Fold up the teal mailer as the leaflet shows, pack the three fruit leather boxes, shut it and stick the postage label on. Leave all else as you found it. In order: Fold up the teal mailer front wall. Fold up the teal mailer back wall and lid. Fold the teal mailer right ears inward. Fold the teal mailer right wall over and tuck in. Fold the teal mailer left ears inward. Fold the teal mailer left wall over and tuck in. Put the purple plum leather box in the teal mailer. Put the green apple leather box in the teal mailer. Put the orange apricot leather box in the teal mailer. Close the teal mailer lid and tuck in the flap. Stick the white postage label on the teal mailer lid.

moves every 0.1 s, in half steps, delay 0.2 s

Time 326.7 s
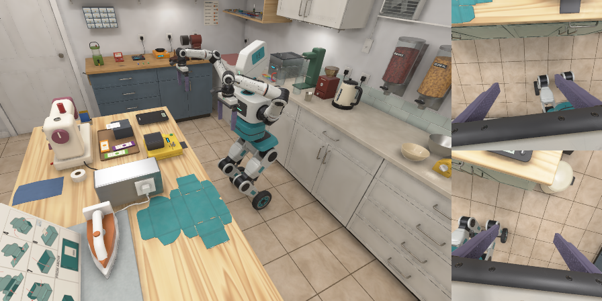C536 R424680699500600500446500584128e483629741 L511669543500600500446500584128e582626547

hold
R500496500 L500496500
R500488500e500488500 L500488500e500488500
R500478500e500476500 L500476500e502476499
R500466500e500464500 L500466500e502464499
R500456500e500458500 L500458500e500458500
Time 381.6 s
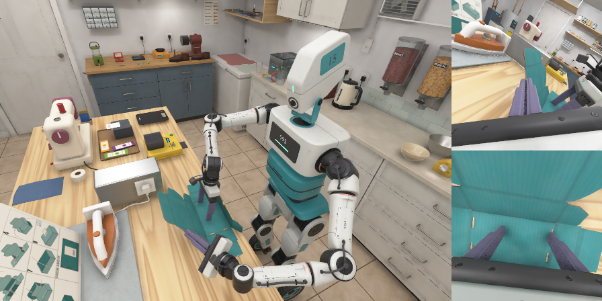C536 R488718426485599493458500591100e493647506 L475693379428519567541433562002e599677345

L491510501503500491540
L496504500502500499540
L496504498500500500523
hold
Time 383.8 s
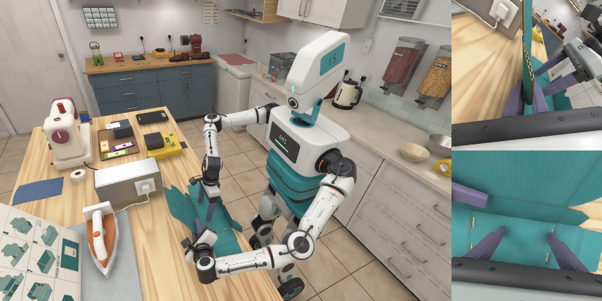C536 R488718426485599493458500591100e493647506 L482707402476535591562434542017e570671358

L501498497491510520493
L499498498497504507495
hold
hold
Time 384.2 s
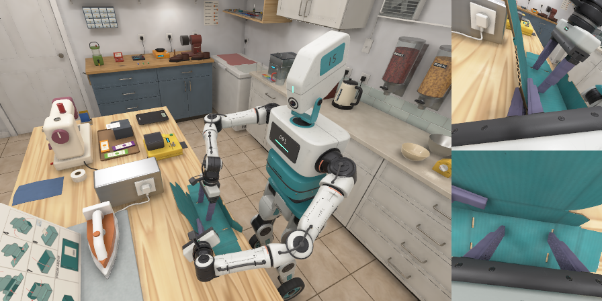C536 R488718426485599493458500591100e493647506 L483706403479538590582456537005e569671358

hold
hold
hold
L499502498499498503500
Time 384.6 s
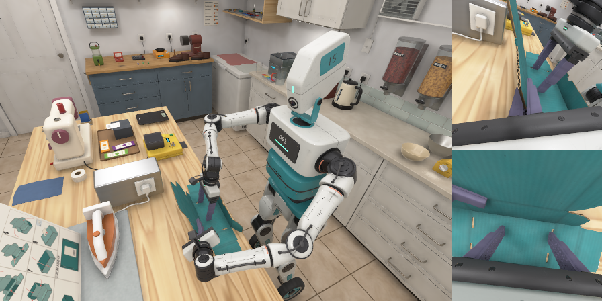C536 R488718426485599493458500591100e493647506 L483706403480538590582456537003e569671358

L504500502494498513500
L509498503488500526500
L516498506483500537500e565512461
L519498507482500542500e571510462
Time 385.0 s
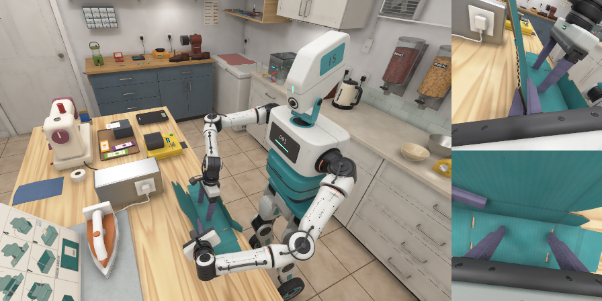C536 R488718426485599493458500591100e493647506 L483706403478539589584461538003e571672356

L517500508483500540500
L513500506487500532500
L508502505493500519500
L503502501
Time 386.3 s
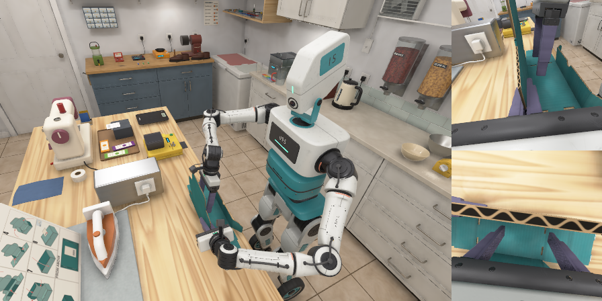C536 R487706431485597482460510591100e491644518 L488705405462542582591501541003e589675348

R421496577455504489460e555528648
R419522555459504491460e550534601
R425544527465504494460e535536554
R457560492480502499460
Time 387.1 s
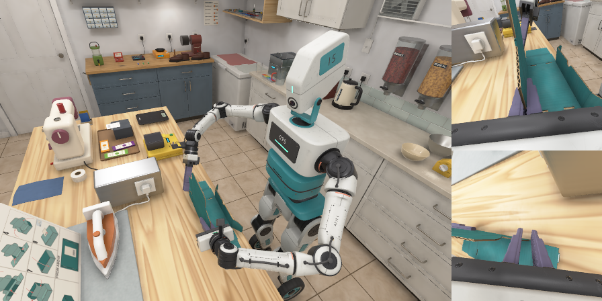C536 R464711447491577437466557575020e502656558 L488705405462542582591501542003e589675348

R563504464548496507500
R544502453544498510500 L497502499
R526500452536498512500e468474380
R516500454525498510500
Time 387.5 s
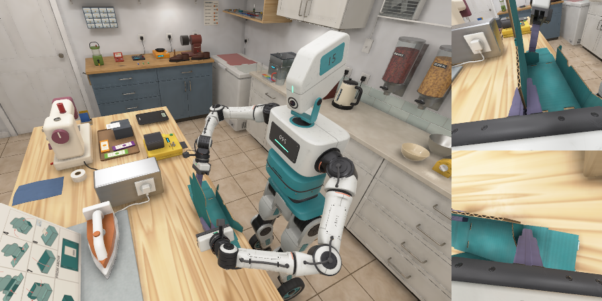C536 R478714442487590457462535585000e496654545 L489705405463542583591501541003e589675348

R504498462517500508500
R500500478509500503500
R501498494
R508484509496498498500
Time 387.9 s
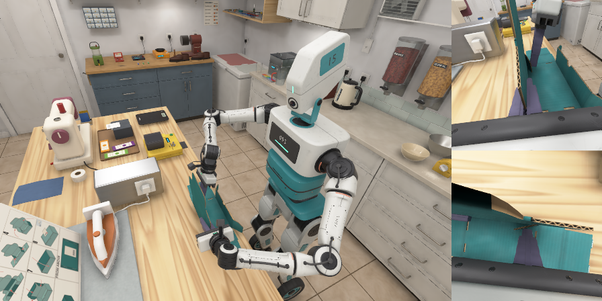C536 R482714433480595477460513591000e492650523 L488705405462542582591501541003e589675348

R517466520492494495500
R530440535493474493500
R541424550499452491540
R551430557503432493540
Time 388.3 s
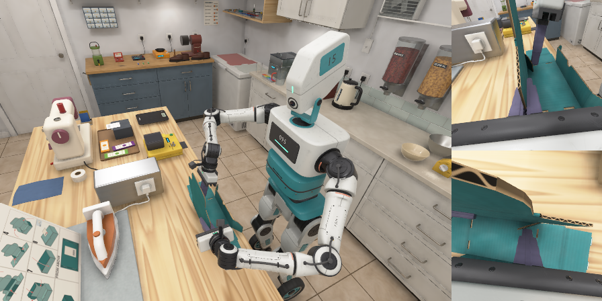C536 R484710434482595476458515590000e492649526 L488705405462542582591501542003e589675348

R558450560505418497540
R557474559504412502540e512486552
R557494556502410506540e513494546
R559504555501410509533
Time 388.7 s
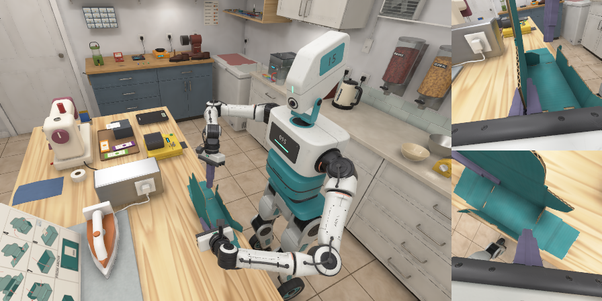C536 R494696446498596471423517561001e493643539 L488705405462542582591501541003e589675348

R557506556501412509500
R556512557500414507500
R553524554502420506500
R537562536500446504500
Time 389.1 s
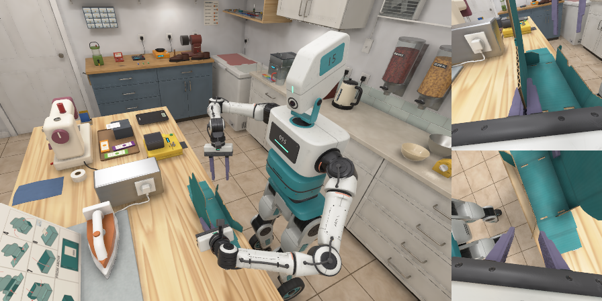C536 R507696458510596475401510499056e496643549 L488705405462542582591501541003e589675348

R514592515499474503500e510532512
R475574495499494506500
R437538479498502511500
R423516466498502511500
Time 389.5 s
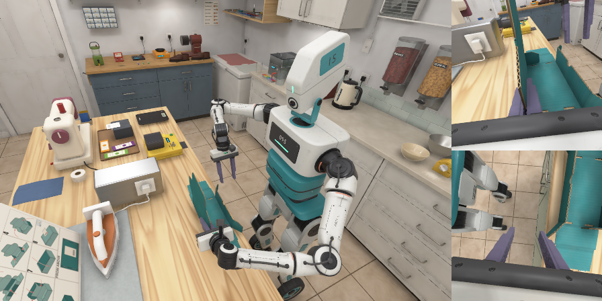C536 R515708466516597480409507458056e499649554 L488705405462542582591501541003e589675348

R427506457499502510500
R451500446505502508500
R479498438510502508500
R502498437510502508500
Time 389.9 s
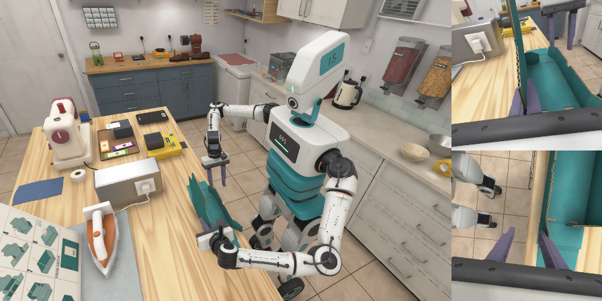C536 R500714459509597479409500459056e497651549 L488705405462542582591501542003e589675348

R516500444509500506500
R521500455508500505500
R519500464505500504460
R511500481504500502460
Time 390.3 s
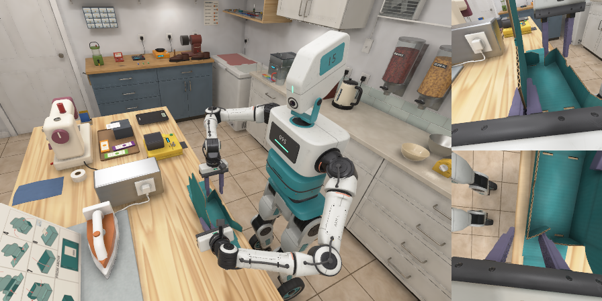C536 R500713447505599487409499460056e492650530 L488705405462542582591501542003e589675348

R505500492501500502460
R500500500
R501500502499500498460
R501500502499500498467
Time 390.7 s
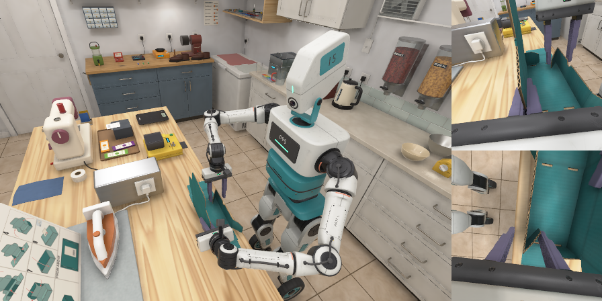C536 R502713442502599490408498460055e492650523 L488705405462542582591501541003e589675348

hold
hold
R500500500
hold
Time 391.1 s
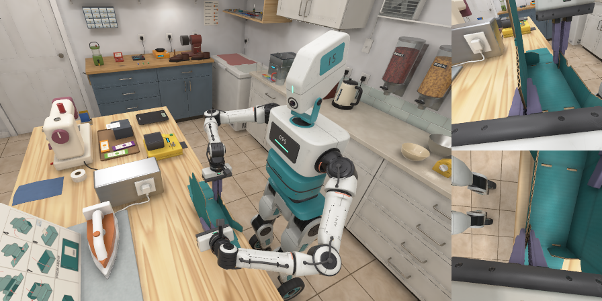C536 R502713442502599489408498460007e492650524 L488705405462542582591501541003e589675348

hold
R491496497497500507540
R481492493496500512540
R476488489494502516540e498484504
R472486487492502517540
R471484485490504518540
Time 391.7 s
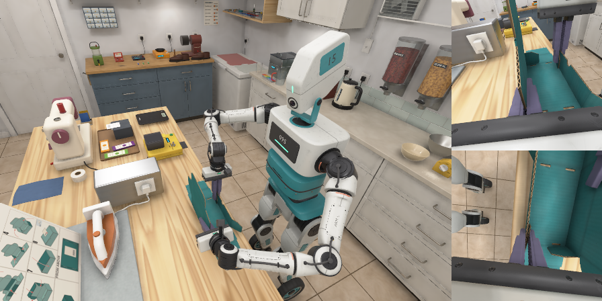C536 R500713441497599488409493460007e492650524 L487705404460542582590502543003e589675348

R476486489493502514540
R487492494497502509500
R495494496498502504500
R509486506499502498500
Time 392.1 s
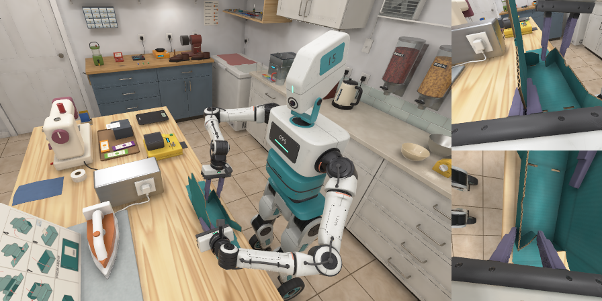C536 R496710439487598483410481462048e491647524 L488705404460542582590502543003e589675348

R520474523499508491500
R508448542494536483500
R490434554488564474490
R471456554493580474500
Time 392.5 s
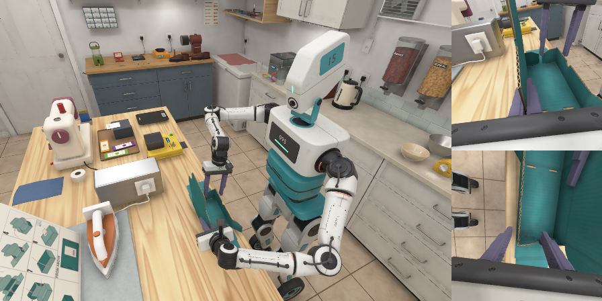C536 R498705442489598482407484468067e491646526 L488705405462542582591501542003e589675348

R459490550500588474500e508494542
R451514546503590475500
R447524546505590478500
R447528546507590477500
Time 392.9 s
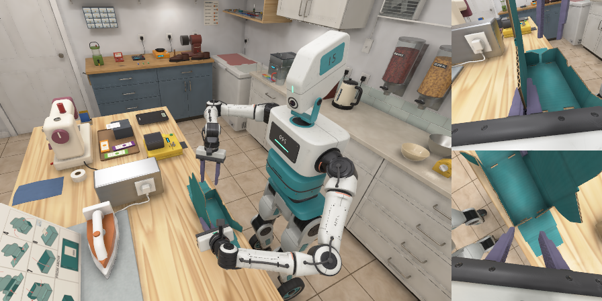C536 R491698454496598482404502529057e493644539 L488705405462542582591501541003e589675348

R449528542507586477500
R459522533505570482500
R470516524504552488500
R484508512503528493500
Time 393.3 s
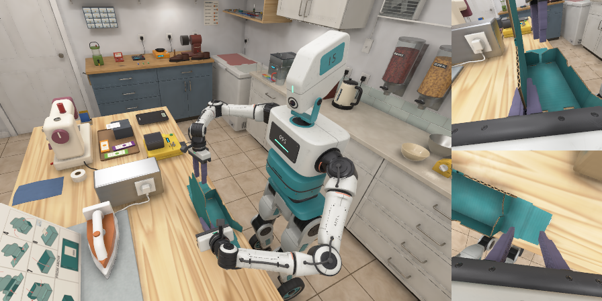C536 R479704463504599487444513582057e495646544 L488705405462542582591501541003e589675348

hold
R500500500
hold
R498502501
R498516504504500502500e499498498
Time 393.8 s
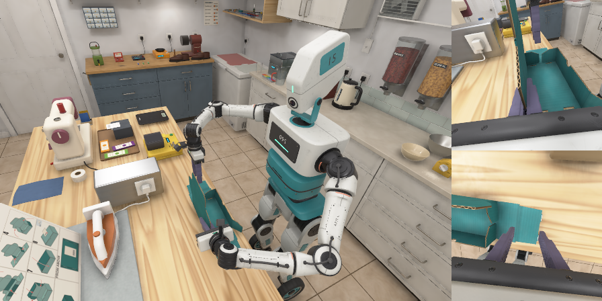C536 R477705465506599487460514591057e495647545 L488705405462542582591501541003e589675348

R495532508507500503500e500502500
R495544508508498505500
R495552508508498505500
R497544502507500503500
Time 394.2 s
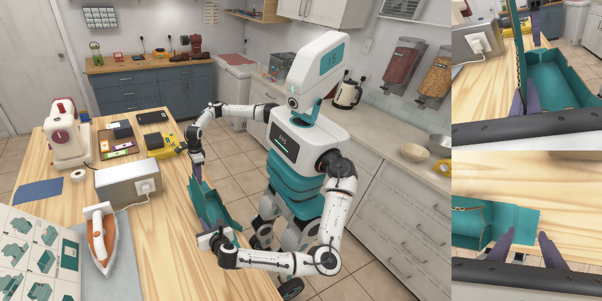C536 R476710467504599490460511591057e495647545 L488705405462542582591501541003e589675348

R501530497
R503514491501500502500
R507504486
R508502483
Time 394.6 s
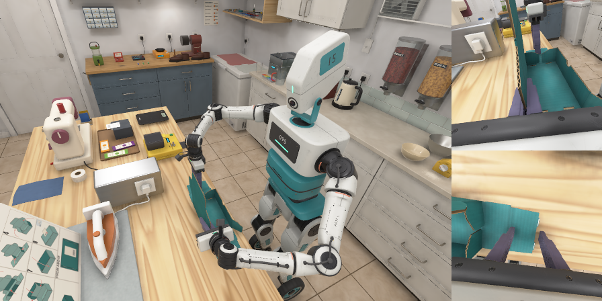C536 R476718467502600494459506591057e495651543 L488705405462542582591501541003e589675348

R508500483
R506492487
R506482487
R505470485493500497500
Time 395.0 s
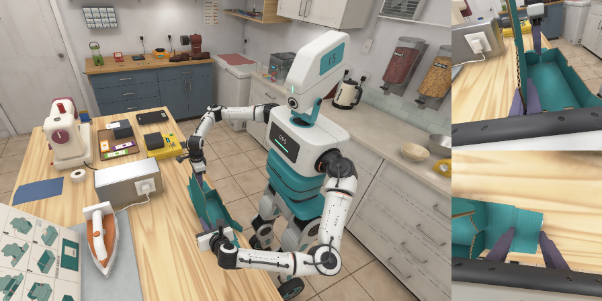C536 R477718465502600496459505591057e494651540 L488705405462542582591501541003e589675348

R505466482490500495500
R509462477484498494500
R514460470481498493500
R516462459477500491500
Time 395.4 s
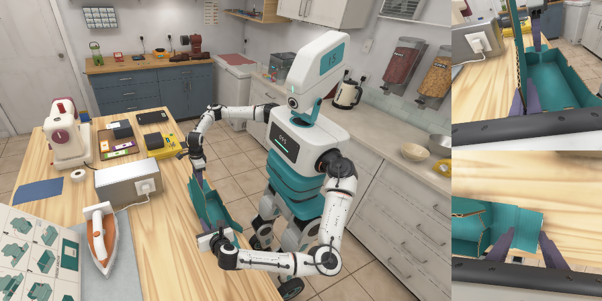C536 R477712463504600492460508591058e494650540 L488705404462542582591501541003e589675348

R522468450475500490500
R523484447480498491500e498502494
R521500451487498494500
R513510468492500495500
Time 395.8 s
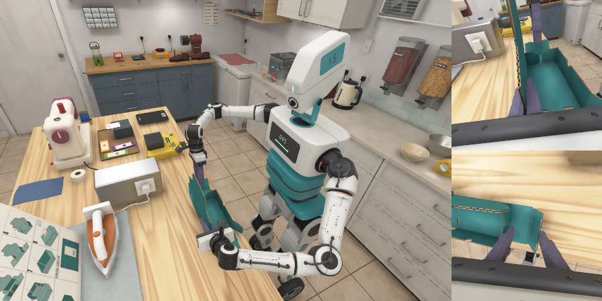C536 R481703456509597479460523589057e494648542 L489705404462542582591502541003e589675348

R503512491
R493508514493500497500
R486500530491500497460
R478494547488500496460
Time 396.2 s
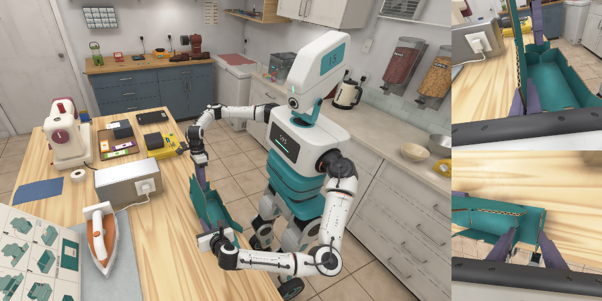C536 R483702451511596475461527588056e494648539 L489705404462542582591502541003e589675348

R471488562483500492460
R464498578475500490460
R463520583467500486471
R469540570459498481500
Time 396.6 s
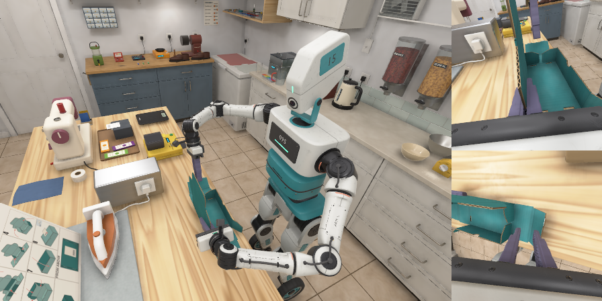C536 R478701462516592465462538584019e497649551 L488705405462542582591501541003e589675348

R478552547455498479500
R488550522460500483500
R496538505471502488500
R501520497485502495500e508512505
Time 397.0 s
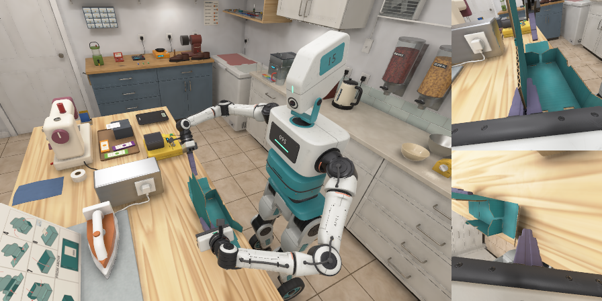C536 R472710476528575439469567568000e508656566 L488705405462542582591501541003e589675348

Re501498502
hold
hold
hold
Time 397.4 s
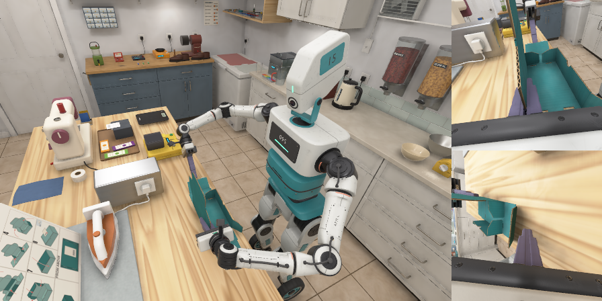C536 R472713476530567432473574561000e510659568 L488705405462542582591501541003e589675348

hold
R505510490492498495500
R513518475486498493500
R519514459490500495500
R522504450496500498500
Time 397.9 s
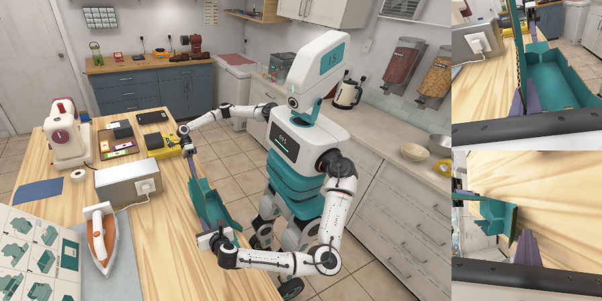C536 R473715474532564430474577558000e510660567 L488705405462542582591501541003e589675348

R521500451499500498500
R517500460497500499500
R512486471494500499500
R510472479493500497500
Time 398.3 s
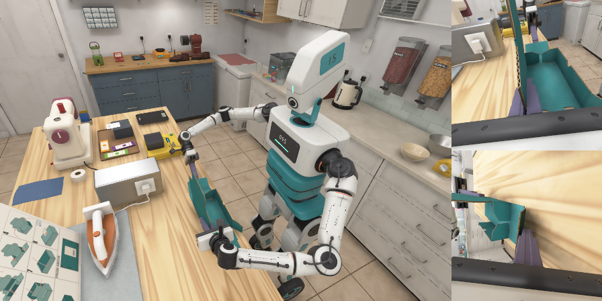C536 R477716464533560428475580555000e509664564 L488705405462542582591501541003e589675348

R509466480493500497500
R508470483496500498540
R504480488496500498540e496490500
R501492494497500499540e498496501
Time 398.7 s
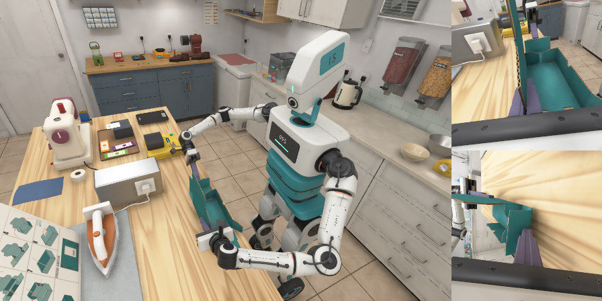C536 R479710459534557425476582552000e509664563 L488705405462542583591501541003e589675348

R500500500500500500538e501500502
R502500499500500500500
hold
R501500497
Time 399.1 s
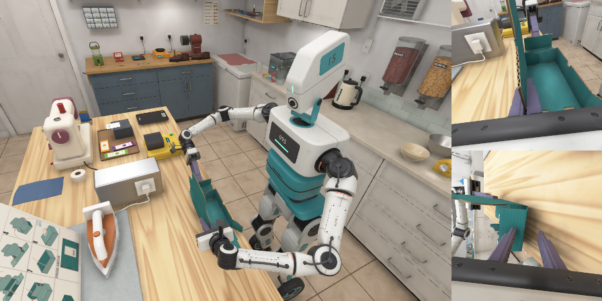C536 R480709458534556425477583551050e508663563 L488705405462542583591501541003e589675348

R507494486499500498500
R514486470497500499500
R518484458497500499500
R520486454
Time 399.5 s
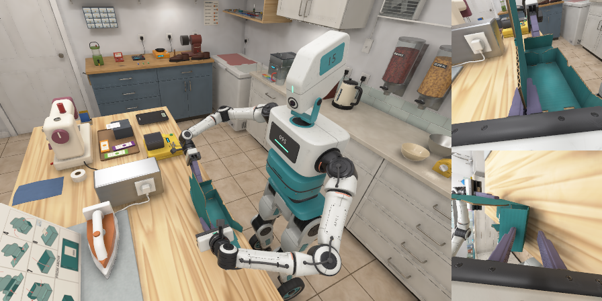C536 R481708456535555424478583550050e508663563 L488705405462542583591501541003e589675348

R520488454503500501500
R520488457507500503500
R517488460516500506500
R513492468524500511500
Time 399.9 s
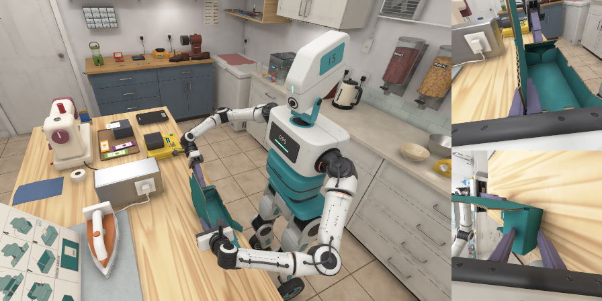C536 R485704446534556424477583551050e506664559 L488705405462542582591501541003e589675348

R509498477533500514500e468460461
R507504488541500519500e465452453
R505508492542504525500e469452451
R503512493538506530500
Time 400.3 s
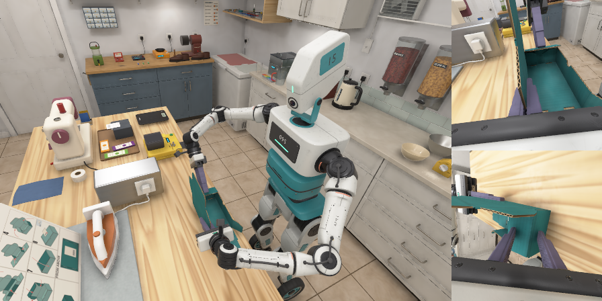C536 R488703440528573438470568567050e500658552 L488705405462542582591501541003e589675348

R501512497533508533500
R499512498529510538500
R501512497523512543500
R502512499519510545500
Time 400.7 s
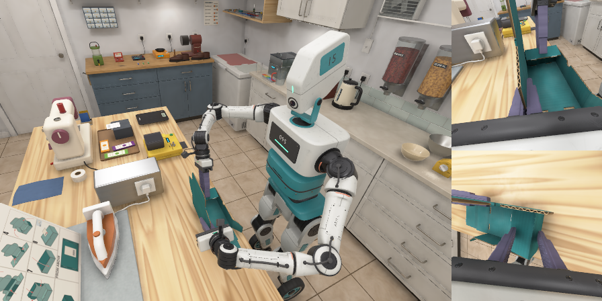C536 R488705439506591460461539584050e494649542 L488705405462542582591501541003e589675348

R498512501516508544500
R497510502514504544500
R497506502518484539500
R497502502526466529500e495474463
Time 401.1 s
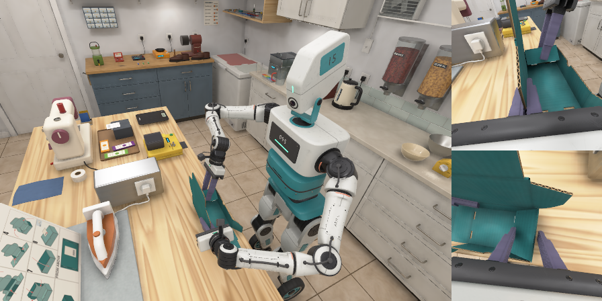C536 R488707439472592473459514590050e492645532 L488705405462542582591501541003e589675348

R494500502530456521500
R494500502534452519500
R492494503537454517500
R491488501540458517500
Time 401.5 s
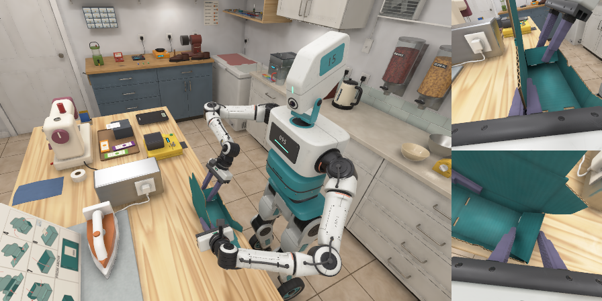C536 R488708440458589480436487576051e491640524 L488705405462542582591501542003e589675348

R488480496537468521500
R486478493530478524500
R495496492521480518500
R501518497517480508500e504494476
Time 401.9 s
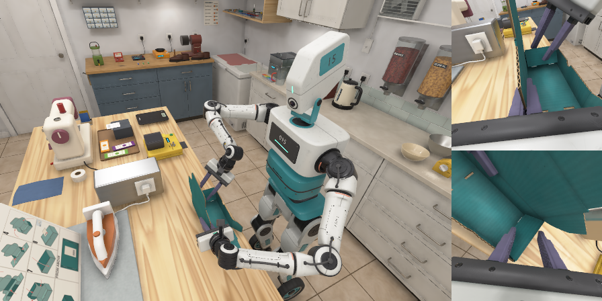C536 R485704439449586492423458548050e491634515 L488705405461542582591501542003e589675348

R505528497516478502500e502498484
R507528496514480500500
R508528490513482499500
R510526486509484496500
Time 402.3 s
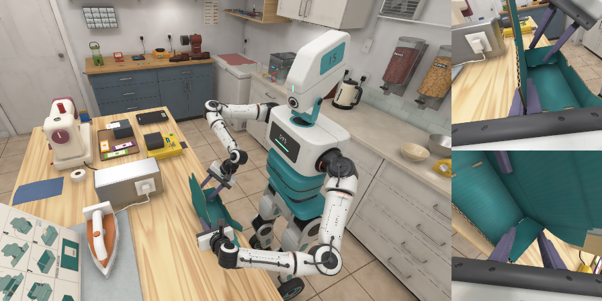C536 R485705438443582494421447530052e492631508 L488705405461542582591502542003e589675348

hold
R507522488501492490500
R505514497506484491500
R504508502512472492500
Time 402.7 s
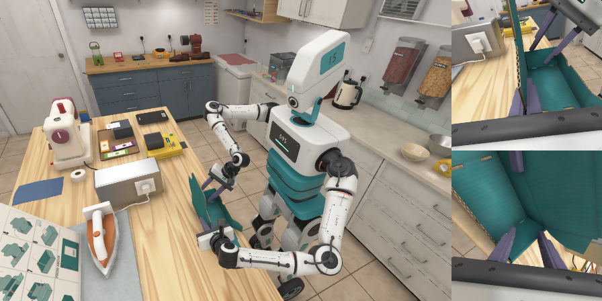C536 R486706437442581496420443520052e493631504 L488705405461542582591502542003e589675348

R501504509517462494500
R499502513519456497500
R497502514518460498500
R497502514515468497500
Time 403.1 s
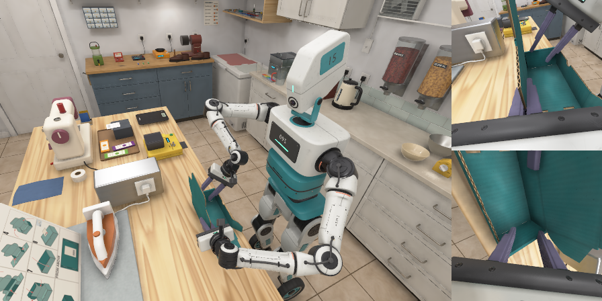C536 R486706439444583493417444495050e493629507 L488705405461542582591501542003e589675348

R496502512511482498500
hold
hold
R500512507
